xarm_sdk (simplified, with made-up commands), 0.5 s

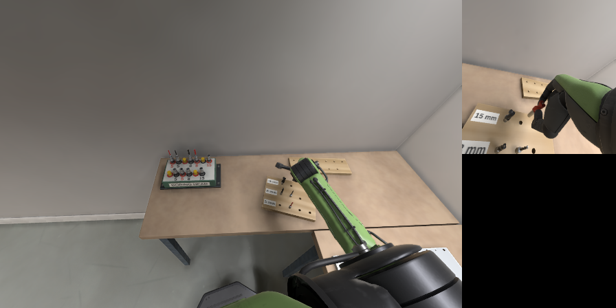R 465 -429 105, 6 -6 -100, 62 -78 8, 2, tips 18 33 106, 19 57 108, 6 43 68, -10 42 60. Base. Head -17 49. Camera 124 -24 755, 63 -19 -75, -30 -96 0
arm.set_servo_cartesian([464.9, -429.5, 104.9, 175.2, -0.2, 38.8])
arm.set_gripper_position(15)
arm.move_thumb(17.8, 33.5, 106.5)
arm.move_index(18.8, 57.1, 108.5)
arm.move_middle(6.0, 43.3, 67.6)
arm.move_ring(-10.1, 41.5, 59.6)
base.move(0.0, 0.0, 0.0)
head.move(-17.2, 48.7)

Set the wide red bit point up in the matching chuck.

arm.set_servo_cartesian([493.0, -384.0, 193.5, 175.4, -0.2, 41.4])
arm.set_gripper_position(2)
arm.move_thumb(17.8, 38.5, 104.5)
arm.move_index(19.2, 52.7, 105.8)
arm.move_middle(6.1, 44.7, 64.5)
arm.move_ring(-10.1, 42.9, 56.8)
head.move(-17.0, 48.7)
